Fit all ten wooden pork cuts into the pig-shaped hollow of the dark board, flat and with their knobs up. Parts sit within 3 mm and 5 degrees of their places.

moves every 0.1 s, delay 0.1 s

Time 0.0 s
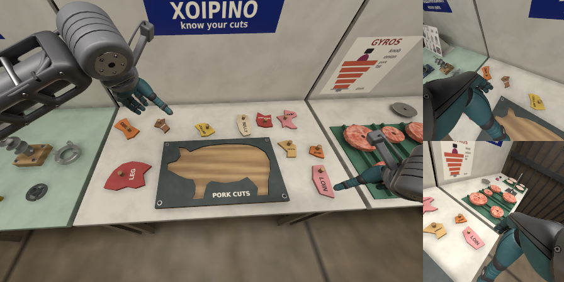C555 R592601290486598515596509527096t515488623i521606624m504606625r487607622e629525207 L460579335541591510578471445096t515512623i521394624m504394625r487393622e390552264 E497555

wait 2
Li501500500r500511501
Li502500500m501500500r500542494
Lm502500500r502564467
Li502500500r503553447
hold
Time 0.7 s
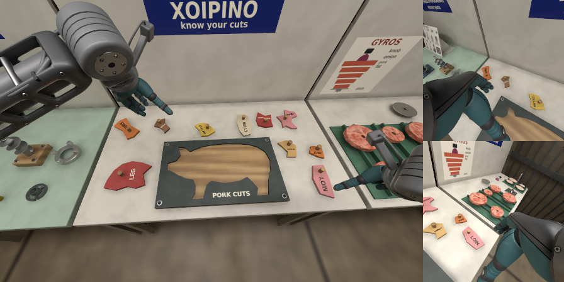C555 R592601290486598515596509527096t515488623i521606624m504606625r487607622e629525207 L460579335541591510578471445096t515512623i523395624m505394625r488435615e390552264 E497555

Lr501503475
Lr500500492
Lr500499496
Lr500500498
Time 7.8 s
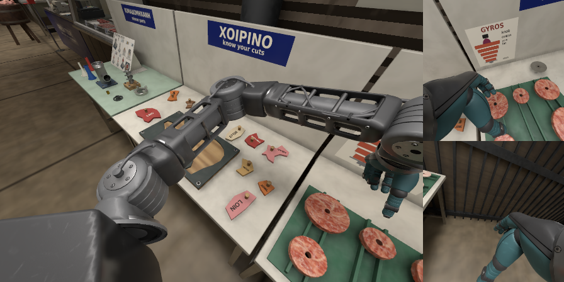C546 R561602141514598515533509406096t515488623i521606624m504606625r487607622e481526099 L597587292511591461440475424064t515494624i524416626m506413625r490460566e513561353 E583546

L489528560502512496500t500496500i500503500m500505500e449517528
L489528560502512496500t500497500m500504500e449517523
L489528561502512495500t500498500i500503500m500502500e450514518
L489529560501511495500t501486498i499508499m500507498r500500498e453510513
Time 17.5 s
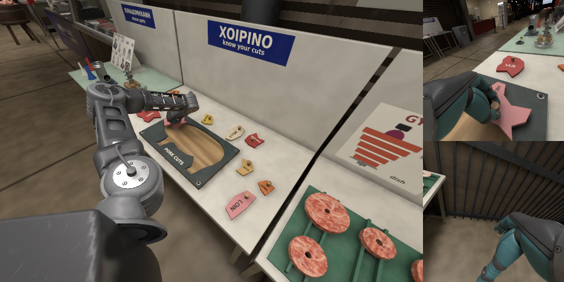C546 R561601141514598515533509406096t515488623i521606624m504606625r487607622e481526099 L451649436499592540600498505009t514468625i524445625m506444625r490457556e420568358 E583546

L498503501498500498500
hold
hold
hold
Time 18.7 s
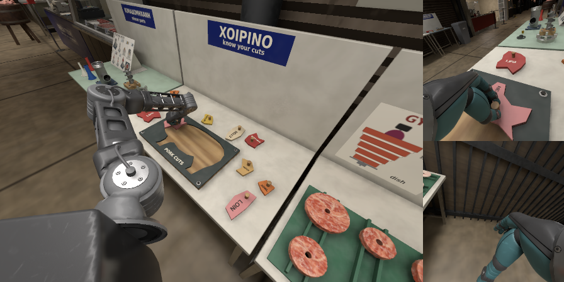C546 R561601141514598515533509406096t515488623i521606624m504606625r487607622e481526099 L450652437503593537600494506008t515468624i524445626m506444625r490457556e420569358 E583546

L500502500
L499502501
hold
hold
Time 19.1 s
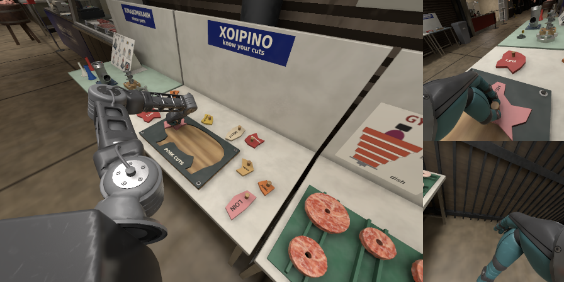C546 R561602141514598515533509406096t515488623i521606624m504606625r487607622e481526099 L450653437503593537600495506009t515469625i524445626m507444625r490457556e421569358 E583546

hold
L500500500t501493498i499504498m500502499
Lt499500500i500501500m500501500
L500499500t500502500i500498500m500498500
L500497500t500504500i500496500m500495500
L500492500t501509499i501487499m500487500r500501502
L500485500t501518499i499479499m500480500r500502506
L500475500t500513500r500502507
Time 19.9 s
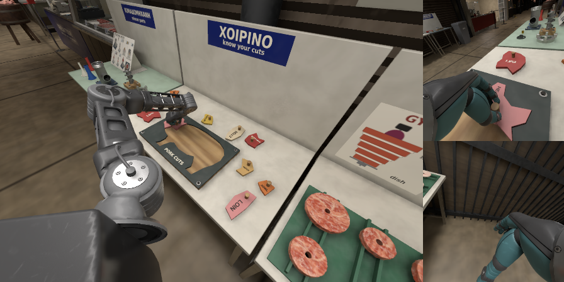C546 R561601141514598515533509406096t515488623i521606624m504606625r487607622e481526099 L450651437503593537600494506018t515473625i524440626m507439625r490457556e420569358 E583546

L500467500t500506500m500491500r500502506e491497494
L500464500i500497500r500501505
L500464500t500498500
L500469500
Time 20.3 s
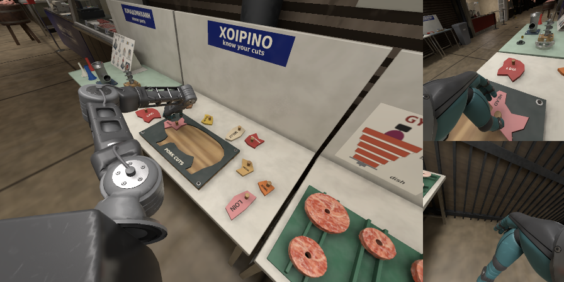C546 R561603140514598515533509406096t515488623i521606624m504606625r487607622e482527098 L448640435503593537600494507047t515485624i523422625m507423625r490460564e415569354 E583546

L500476500r500500501
L500488500
L500496500
hold
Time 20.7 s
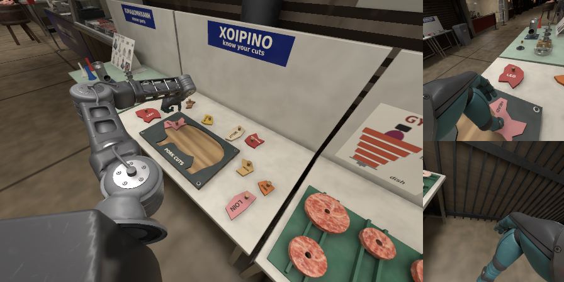C546 R561603140514598515533509406096t515488623i521606624m504606625r487607622e482527098 L448630435503593537600495507046t515484624i524423625m507423625r490460566e414567353 E583546

hold
B499501500
B496504502
B491512506
B484521511
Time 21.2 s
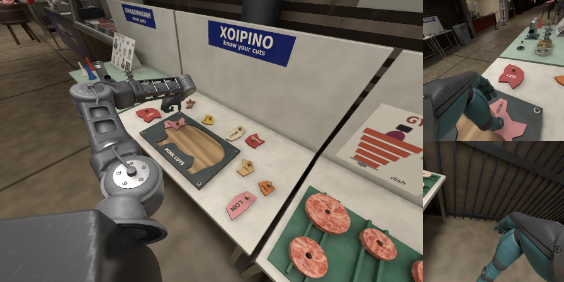C546 R561603141514598515534509406096t515488623i521606624m504606625r487607622e482527098 L447630436503593537600494507046t515484624i524423625m507423625r490460566e413567353 E583546

B476529515
B470537519
B466544522
L500499502 B463549524
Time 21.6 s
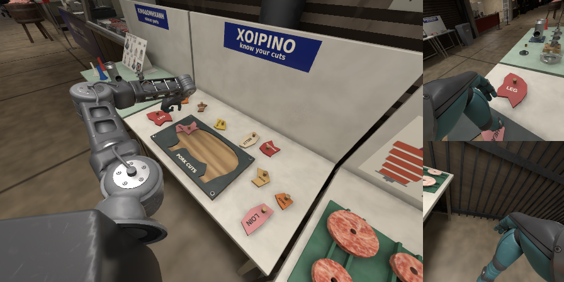C546 R557603144513598515535509407096t515488623i521606624m504606625r487607622e478527101 L438630437502593537600495508046t515484624i524423625m507423625r490460566e405566354 E583546

B461553526
B461556527
B461558528
B463557527
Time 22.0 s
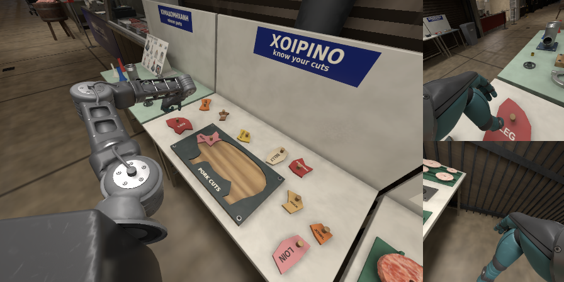C546 R554600142514598515533509406096t515488623i521606624m504606625r487607622e475525097 L442627438503593537600495506046t515484624i524423625m507423625r490460566e411564353 E583546

B466555526
B470551524
B474546521
B479539518
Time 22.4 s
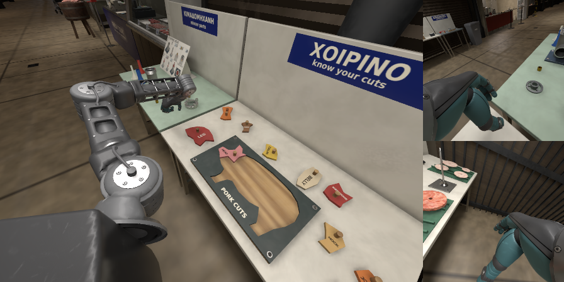C546 R563603145513598515534509407096t515488623i521606624m504606625r487607622e485527099 L447629439502593537600495507046t515484624i524423625m507423625r490460566e416566353 E583546

B484531514
B490522510
B495512505
hold
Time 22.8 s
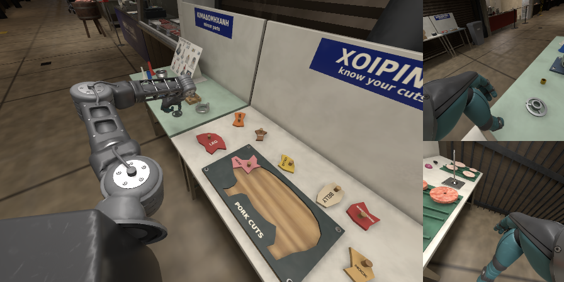C546 R564603142514598515533509406096t515488623i521606624m504606625r487607622e484526099 L450629437503593537600495507046t515484624i524423625m507423625r490460566e417566353 E583546

hold
hold
hold
hold
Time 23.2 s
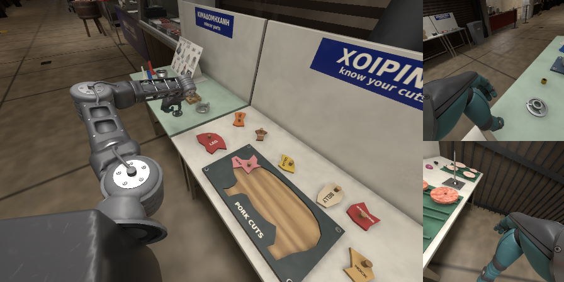C546 R564602141514598515533509406096t515488623i521606624m504606625r487607622e484526099 L451629436503593537600494506046t515484624i524423625m507423625r490460566e416566354 E583546

hold
hold
hold
hold
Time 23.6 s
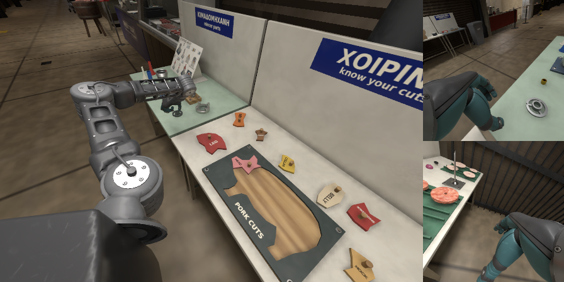C546 R564602141514598515533509406096t515488623i521606624m504606625r487607622e484526099 L451629436503593537600495506046t515484624i524423625m507423625r490460566e416566354 E583546

E492502
E468507
E435514
E402521
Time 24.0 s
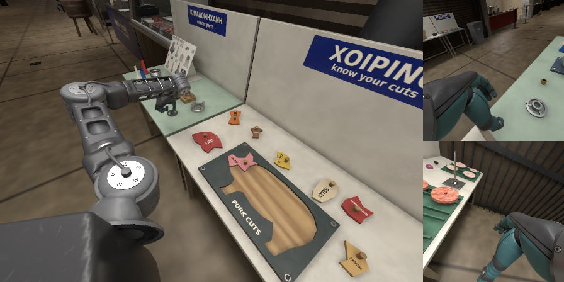C547 R567602143513598515537509407096t515488623i521606624m504606625r487607622e489526098 L444629435501593537599495510046t515484624i524423625m507423625r490460566e412566351 E579547

E383525
E383525
E402521
E436514
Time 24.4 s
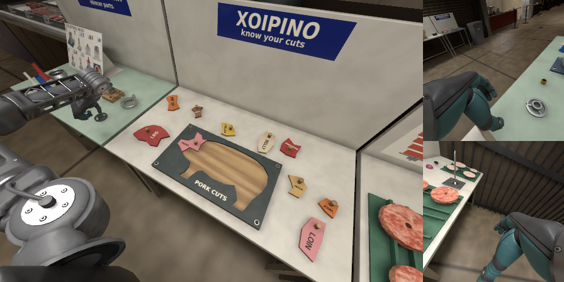C551 R594599178506598519572509431096t515488623i521606624m504606625r487607622e541523104 L362626392486593534586495550046t515484624i524423625m507423625r490460566e368563303 E553553

hold
hold
hold
hold
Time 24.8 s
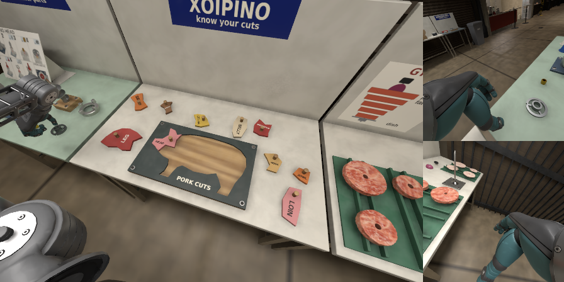C555 R606600201501598520586509449096t515488623i521606624m504606625r487607622e572524117 L330627355478593530572495569046t515484624i524423625m507423625r490460566e357563270 E544555

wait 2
L505501501499503500500
L511501502498507499500
L518503503498512499500
L524504504497516499500
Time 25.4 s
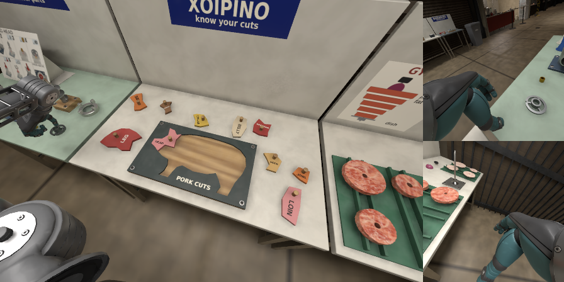C555 R606600201501598520586509450096t515488623i521606624m504606625r487607622e572524118 L332627355480593530575495566046t515484624i524423625m507423625r490460566e357563269 E543555

L532506506496521500500
L538506507496524501500
L541508507496526502500
L541508507497526504500
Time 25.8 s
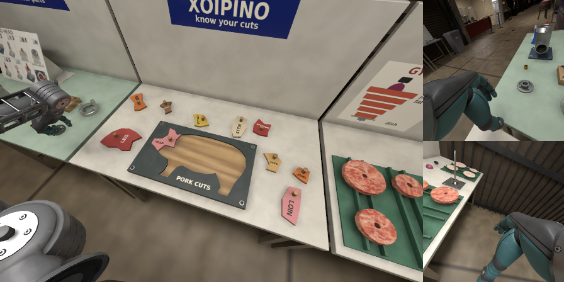C555 R606600201501598520586509450096t515488623i521606624m504606625r487607622e572524118 L345629357488595530591498542046t515484624i524423625m507423625r490460566e356561267 E543555

L541509508497526506500
L541510508497525507500
L541511508496524507500e503500512
L540512508494524506500
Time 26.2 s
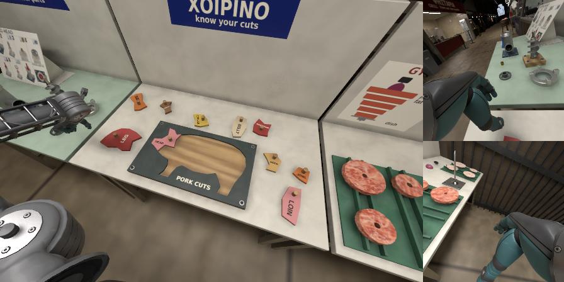C555 R606600201501598520586509450096t515488623i521606624m504606625r487607622e572524118 L362633360492595529600507505046t515484624i524423625m507423625r490460566e357559269 E543555

L537513508490523503500
L532514508485520500500
L524513507484515497500
L518511506486511496500
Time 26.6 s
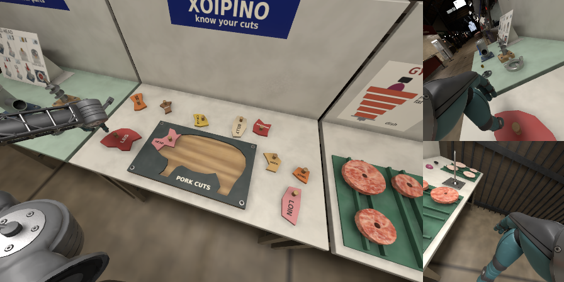C555 R606600201501598520586509450096t515488623i521606624m504606625r487607622e572524118 L378639363494598517595510472046t515484624i524423625m507423625r490460566e359559277 E543555

L511511504490507497500
L506511502493504498500
L502507501496502499500
hold
